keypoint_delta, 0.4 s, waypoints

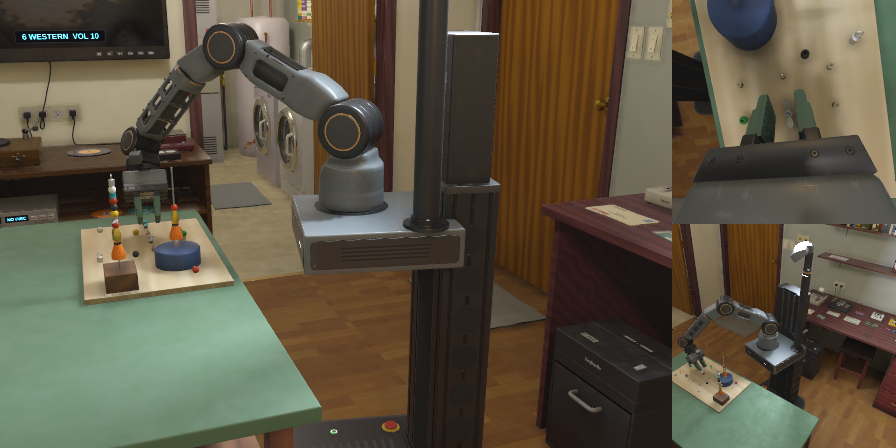R -421 438 1495, 20 75 -63, -95 -1 -31, 27. Base. Camera 516, 0 29 96, 100 0 0

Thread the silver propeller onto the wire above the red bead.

R499536500502501501502501499
